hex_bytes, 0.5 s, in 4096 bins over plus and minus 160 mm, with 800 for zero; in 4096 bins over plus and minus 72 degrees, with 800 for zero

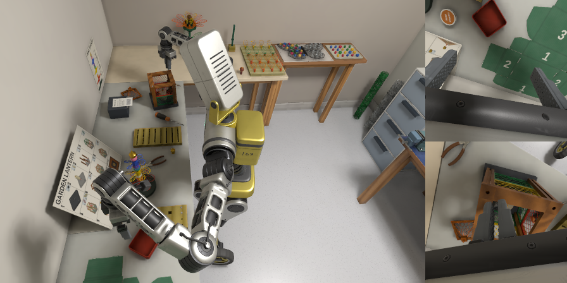R -223 906 1374, 0 100 -1, 72 -1 -69, 8. L -233 785 347, -1 100 0, 29 0 -96, 110. Base. Camera 1925, 4 76 65, 100 -5 0

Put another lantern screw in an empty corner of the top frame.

87D7A38A17FF7FD7D1F23800800800800800800000800800800
